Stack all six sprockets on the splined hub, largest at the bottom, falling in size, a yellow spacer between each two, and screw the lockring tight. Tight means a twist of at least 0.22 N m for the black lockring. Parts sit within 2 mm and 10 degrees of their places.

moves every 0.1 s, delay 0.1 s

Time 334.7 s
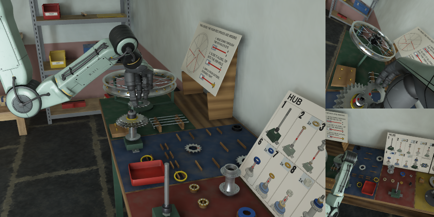C523 R477601516505600501526498597053t520525649i531594650m508598650r487551567e397586479

R488514496500495502500
R497514499500498501500
R500509500
hold
hold
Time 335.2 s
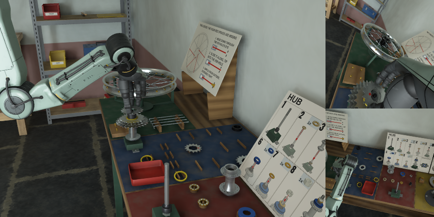C523 R472607515503600500519499598053t520525649i531594650m508598650r487551567e392587479

hold
hold
hold
R500499500
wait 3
R499501500
R499502500499500500500
R499503500
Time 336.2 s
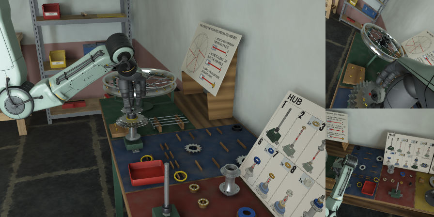C523 R472607515503600500520499598053t520525649i531594650m508598650r487551567e392587479

R500504500
R500504500
R500504500
R500505500
R500505500
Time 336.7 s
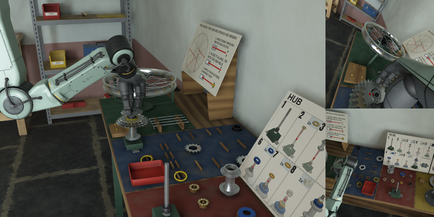C523 R472609515503600499520500598053t520525649i531594650m508598650r487551567e391587479

R499505500
R499504500
R500503500
hold
hold
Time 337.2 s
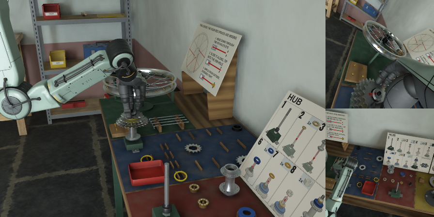C523 R472611515503600499519500598053t520525649i531594650m508598650r487551567e390587479

hold
R500503500
R500506500
R500505500
hold
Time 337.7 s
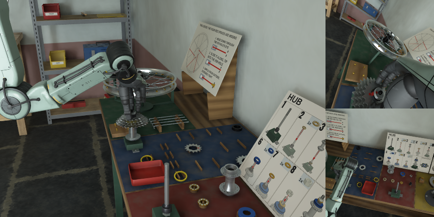C523 R472613515503600500520500598053t520524649i531594650m508598650r487551567e390587479

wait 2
Rt500504499i499500500m500497499r500499502
Rt500492500i500506500m500503499r500497507
Rt500483500i500511501m500507500r500498508
Rt500482500i500510500m500508500r500499507
Rt500489500i500506500m500505500r500500506
hold
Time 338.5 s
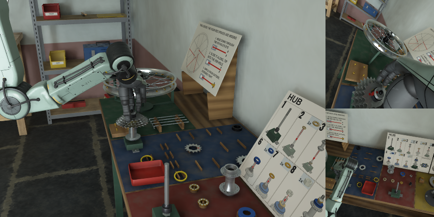C523 R472613515503600500520500598074t519511649i531604650m508604650r487549575e389587479

hold
hold
R500499500
hold
R500499500
R500498500
